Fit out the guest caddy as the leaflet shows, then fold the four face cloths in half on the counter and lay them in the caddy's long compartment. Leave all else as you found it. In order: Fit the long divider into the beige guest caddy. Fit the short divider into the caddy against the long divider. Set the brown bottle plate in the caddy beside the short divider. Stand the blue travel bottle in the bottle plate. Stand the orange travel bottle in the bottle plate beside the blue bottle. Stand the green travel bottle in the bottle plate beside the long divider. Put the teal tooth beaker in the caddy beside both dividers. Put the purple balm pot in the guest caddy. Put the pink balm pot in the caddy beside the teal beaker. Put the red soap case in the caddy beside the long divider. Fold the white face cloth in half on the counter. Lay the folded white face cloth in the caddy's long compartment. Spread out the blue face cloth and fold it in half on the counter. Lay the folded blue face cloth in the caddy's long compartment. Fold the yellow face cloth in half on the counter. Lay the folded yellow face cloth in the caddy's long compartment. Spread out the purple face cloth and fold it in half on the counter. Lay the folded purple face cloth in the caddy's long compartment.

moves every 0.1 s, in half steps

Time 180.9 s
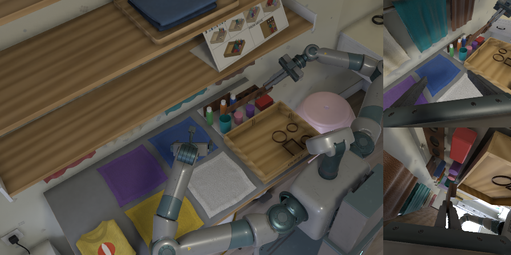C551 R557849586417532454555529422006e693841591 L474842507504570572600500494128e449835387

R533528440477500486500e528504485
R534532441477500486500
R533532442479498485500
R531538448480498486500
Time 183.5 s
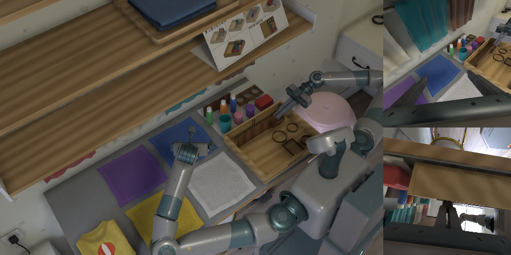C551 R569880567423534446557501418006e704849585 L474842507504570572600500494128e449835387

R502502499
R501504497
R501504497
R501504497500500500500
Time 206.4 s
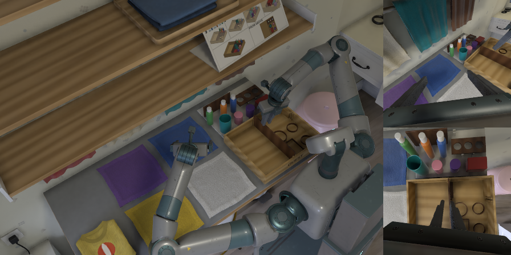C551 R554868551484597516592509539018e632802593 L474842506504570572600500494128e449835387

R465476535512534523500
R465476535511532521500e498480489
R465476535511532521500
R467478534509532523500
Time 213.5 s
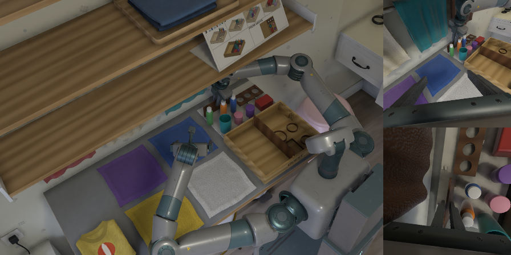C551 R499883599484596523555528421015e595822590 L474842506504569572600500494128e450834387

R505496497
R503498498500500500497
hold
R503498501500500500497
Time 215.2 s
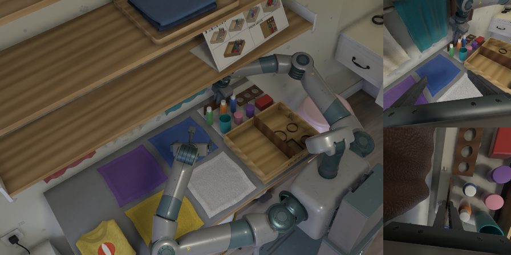C551 R500879598484596522555527421010e596820590 L474842506504569572600500494128e450834387

R505484497505500504497
R505484497
R505486497505500504500
R503484498505500504500
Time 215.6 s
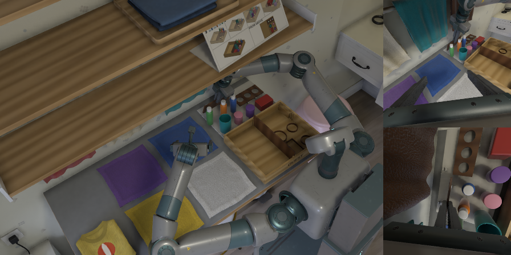C551 R500876597482595525554531422006e597818590 L474842506504570572600500494128e450834387

R503486498505500504497
R503490498
hold
R503496501500500500507
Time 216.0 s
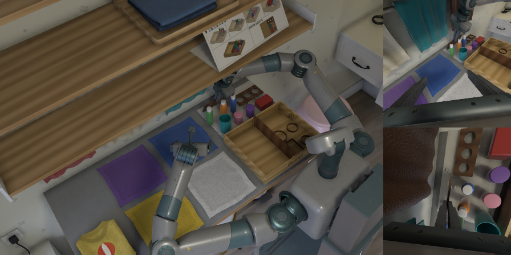C551 R500875597481594527554533422005e598817590 L474842506504569572600500494128e450834387

hold
hold
R503498498
hold
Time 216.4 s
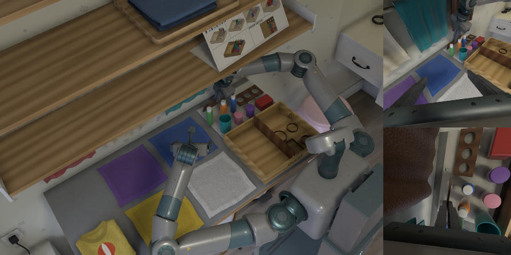C551 R500875597481594527554533422005e598817590 L474842506504569572600500494128e450834387

hold
hold
R503498501500500500490
hold
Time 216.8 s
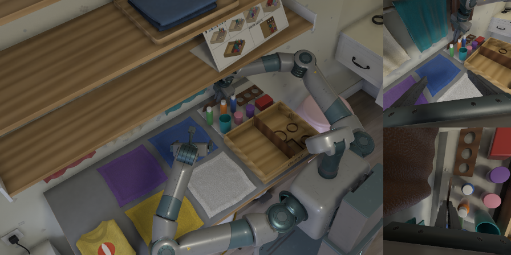C551 R501875597481594527554533422005e598817590 L474842506504569572600500494128e450834387

R502494499504500502500
R503490498508500505500e506490499
R503484498512500509500e514484501
R504478500517500513500
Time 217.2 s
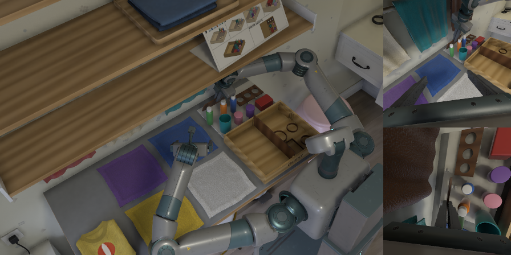C551 R500873597478592531553538424005e599815590 L474842506504569572600500494128e450835387

R506474499521500515500
R506472499525500518500
R505468497526500519500
R504466495526500519500
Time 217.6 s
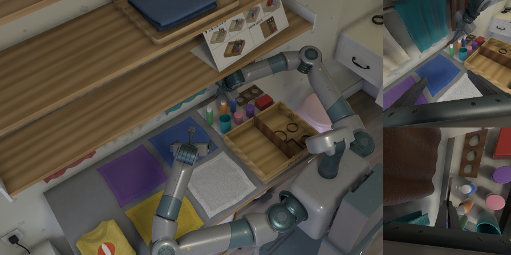C551 R501869597469584544548554431005e604812590 L474842506504569572600500494128e450834387

R509462492528500518500
R515458486528500518500
R519454481528500518500
R522452479525500518500
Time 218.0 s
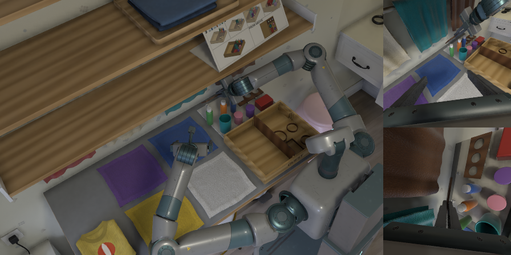C551 R502863595461573556542568440005e607808590 L474842506504569572600500494128e450834387

R526452477524500516500
R533458477519500512500
R542464477
R550472479501500502500
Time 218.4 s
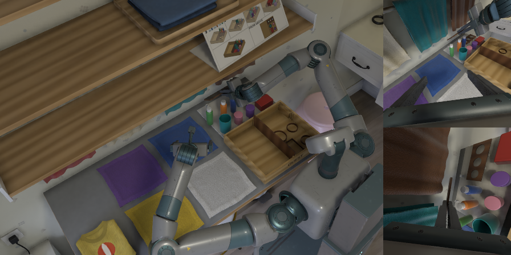C551 R507856591455563564536578449005e611804590 L474842506504569572600500494128e449834387

R553476479496500498500e537478499
R556478480493500497500
R556478477495500496500
R556478477495500496500
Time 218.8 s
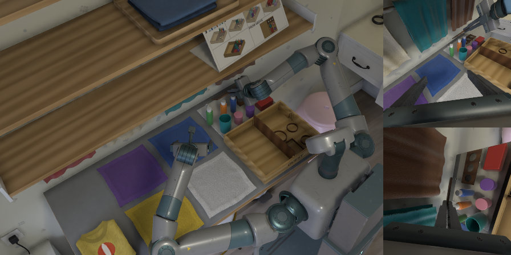C551 R516852587456565562537576447005e618800590 L474842506504570572600500494128e449835387

R559484478491502494500
R559488478488500491500
R562494478484500489500
R562498478480500486500
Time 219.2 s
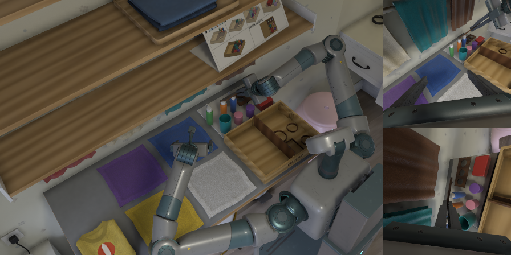C551 R527850583460572557541570441005e625798590 L474842506504569572600500494128e449835387

R564502477479500485500
R564500477476500484500
R564502477478500483500e540496504
R564500477479500485500
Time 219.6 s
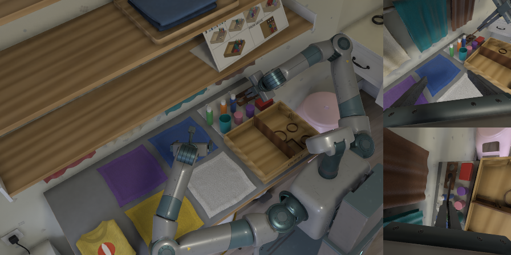C551 R538850579467582547547557433005e632798591 L474842507504569572600500494128e449835387

R565500476479502485500
R565500476479500485500
R565500476476500484500
R564502477476500484500
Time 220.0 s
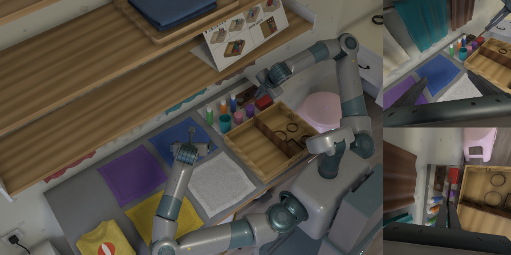C551 R548851575475590535552544426005e639798591 L474842506504569572600500494128e450835387

R564504477478500483500
R565508476478500483500
R563510476478500483500e531510504
R563514476477500481500e529512506
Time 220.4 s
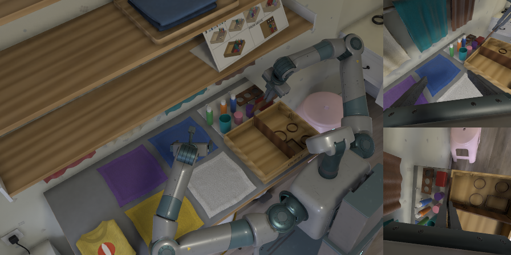C551 R559852571484596523555528422005e645800592 L474842507504570572600500494128e450835387

R563516476477500481500e528514507
R563518476475502482500e526520508
R563518476475502482500e527522509
R561520477477500481500
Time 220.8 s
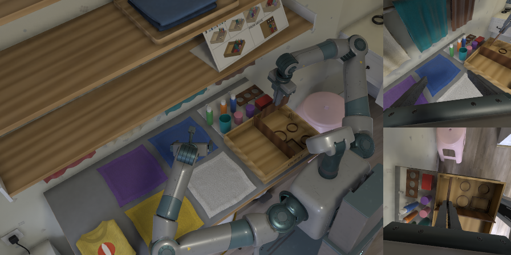C551 R569856567494599509557511418005e650803593 L474842507504570572600500494128e449835387

R551526480482500485500
R538534486487500490500
R521540489491500494500
R510540494
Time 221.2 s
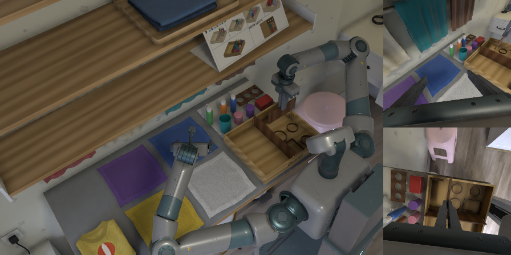C551 R575862565501600501557500418005e653807595 L474842507504570572600500494128e449835387

R502534496
R502526499
R502514499
R502506499
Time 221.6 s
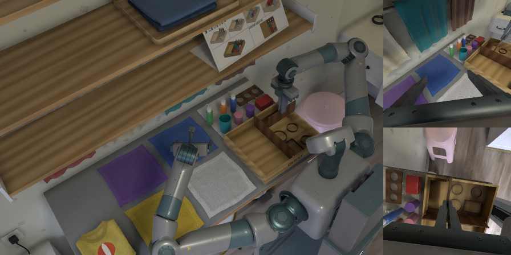C551 R575866565501600501557500418005e653810596 L474842507504570572600500494128e449835387

hold
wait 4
R501498497
hold
hold
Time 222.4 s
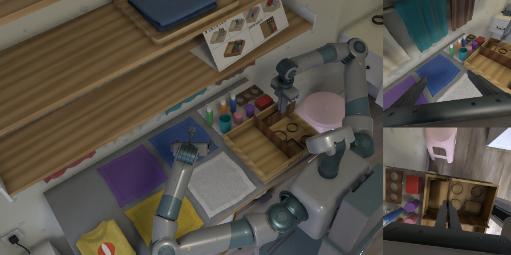C551 R575866565501600501557500418005e652810596 L474842507504570572600500494128e449835387

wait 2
R501498497
R499500498
R498500497
R496502498
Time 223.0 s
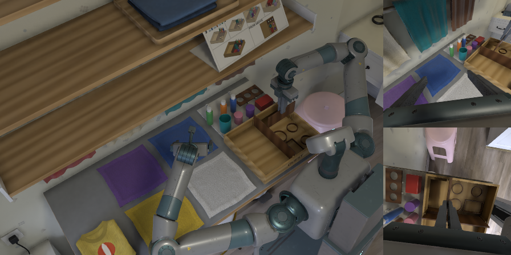C551 R575866565501600501557500418005e652810596 L474842507504570572600500494128e449835387

R495502496
hold
R498502497
R501502497
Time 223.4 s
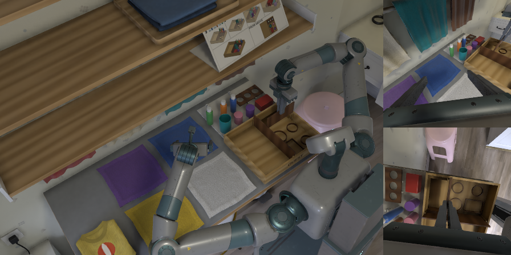C551 R574867564501600501557500418005e651810596 L474842507504570572600500494128e449835387

R501504497
R502504499
R502504499
hold
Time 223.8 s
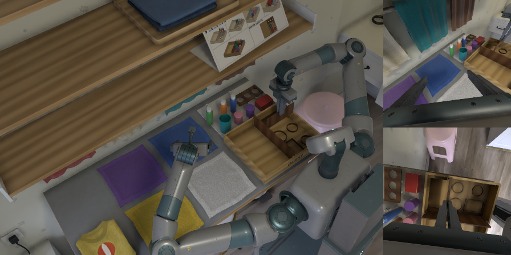C551 R573868564501600501557500418005e650810597 L474842507504570572600500494128e449835387

R502502499
R502498499
hold
hold
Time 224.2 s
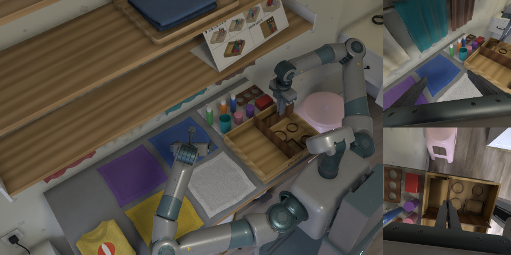C551 R573868564501600501558500418005e650810597 L474842506504569572600500494128e449835387

hold
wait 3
R502498499501502502500
hold
hold
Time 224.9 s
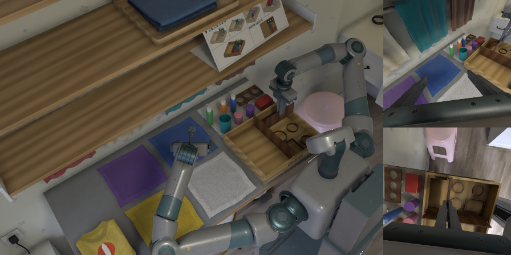C551 R573868564501600501557500418005e651810597 L474842507504570572600500494128e449835387

R502498499498502501500
R502500499
hold
R503502501
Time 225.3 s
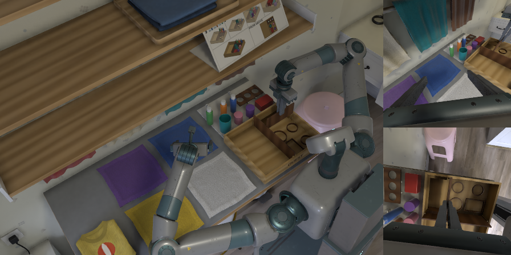C551 R573868564500600500556500417005e651811597 L474842507504570572600500494128e449835387

R503504501
R502504499
R502504499
R502504499
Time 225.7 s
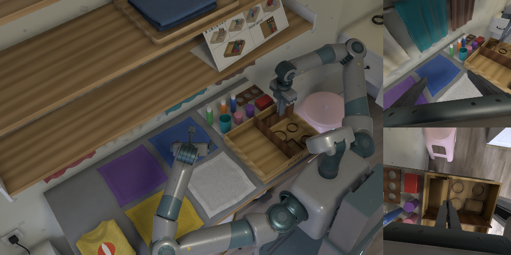C551 R573869564500600500556500417005e651811597 L474842507504570572600500494128e449835387

R502504499
R502504499
R502504499
R502504499
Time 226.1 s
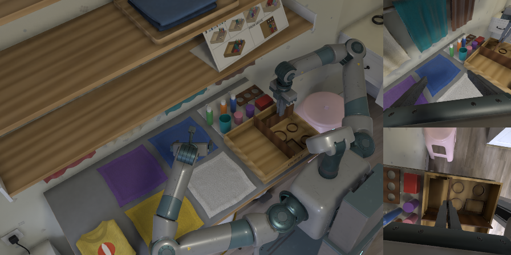C551 R573870564500600500556500417005e651812597 L474842507504570572600500494128e449835387

R502504499
R502508499
R502510499
R503512501
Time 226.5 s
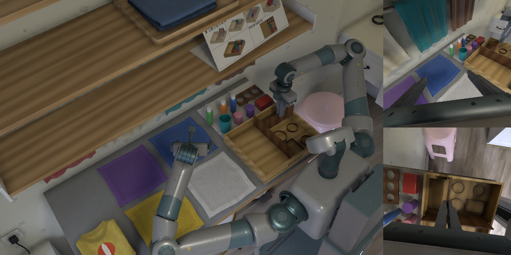C551 R573871564500600500556500417005e651812597 L474842507504570572600500494128e449835387

R503512501
R502512499
R502512499
R502512499
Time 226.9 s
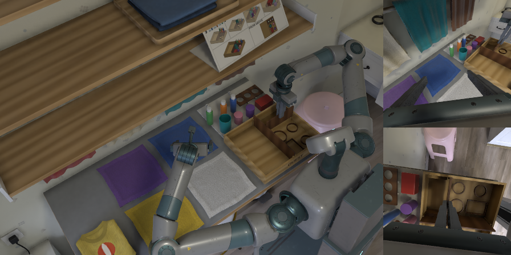C551 R573874564500600500556500417005e651814598 L474842507504570572600500494128e449835387

R502512499
R502512499
R502512499
R502512499
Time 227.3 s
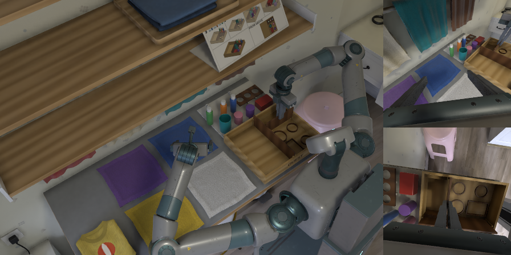C551 R573876564500600500556500417005e651815598 L474842507504570572600500494128e449835387

R502512499
R502512499
R502512499
R502512499
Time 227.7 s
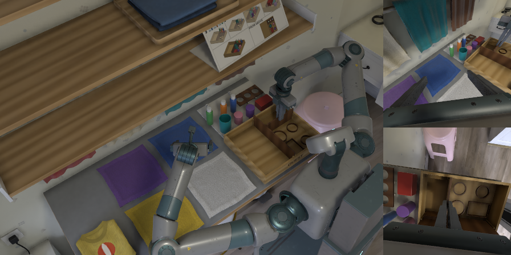C551 R574878564500600500556500417005e651816599 L474842507504570572600500494128e449835387

R502512499
R502512499
R502510499
R502498499
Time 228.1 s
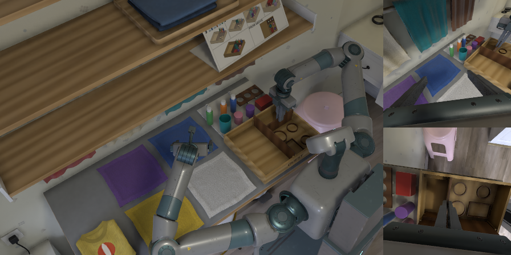C551 R574880564500600501556500417005e651817599 L474841506504569572600500494128e449834387

hold
hold
hold
hold
hold
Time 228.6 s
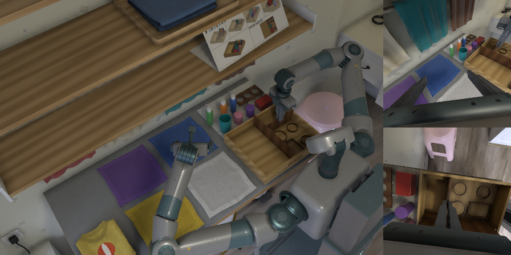C551 R574880564500600500556500417005e650817599 L474842507504570572600500494128e449835387

R502498499500500500515
hold
hold
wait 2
R502490499
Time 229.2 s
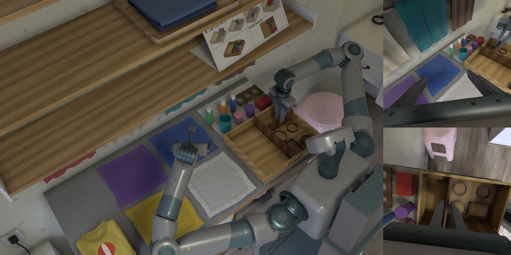C551 R573880564500600500556500417020e650817599 L474842507504570572600500494128e449835387

R502480499
R502464499
R501452502502500499504
R496456509506490501500
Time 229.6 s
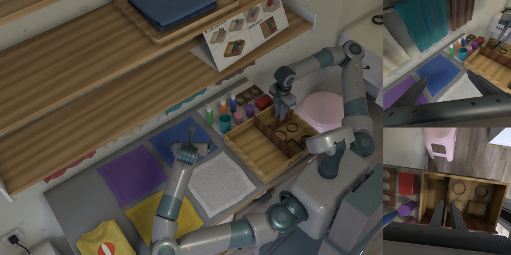C551 R573875564500600500556500417024e650815598 L474842507504570572600500494128e449835387

R491468520510480501505
R486484530514472503500
R481492535515468502505
R483496537517466504500
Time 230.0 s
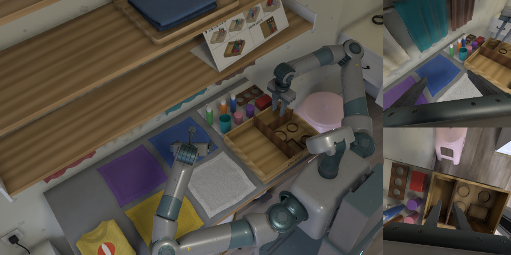C551 R571871568499600507567506426034e649814598 L474842507504570572600500494128e450835387

R481498538518464503505e493498500
R481498538518464503500
R480496536518466503504
R480496536517466504500
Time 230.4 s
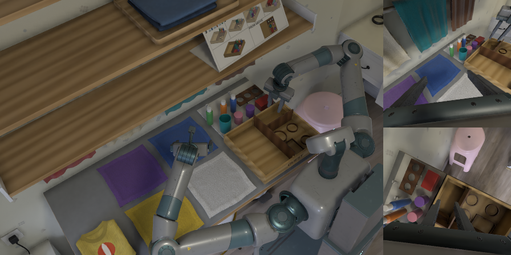C551 R567871575495598517581514443043e648813598 L474842506504570572600500494128e449835387

R481496538517466504505
R481496538517466504500
R480496536518466503505
R480496536518464503500
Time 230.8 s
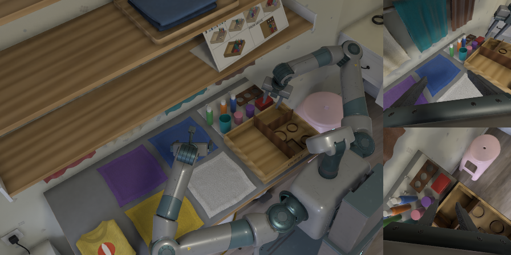C551 R564870581489596524590520462053e649815599 L474842507504570572600500494128e449835387

R480496536518464503505
R480496536518466503500
R480496536517466504505
R477498535514466501500
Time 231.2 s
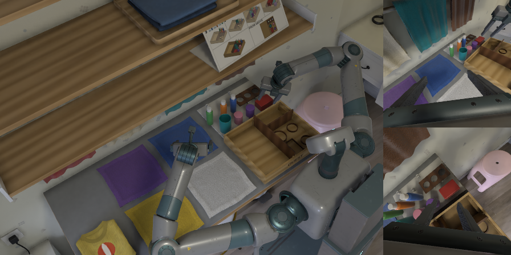C551 R560870588481593531596524484063e650818599 L474842507504570572600500494128e449835387

R478502537512464497504
R478508537509464492500e498510504
R478512537505464490505
R476512538504464488500
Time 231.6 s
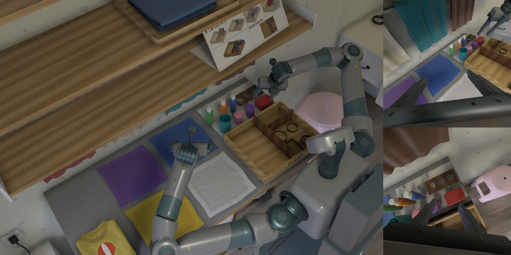C551 R555871594478592532598521507072e650820600 L474842507504570572600500494128e449835387

R476512538504464488505
R476512538504464488500
R476514538503464486505
R479514539503466486500
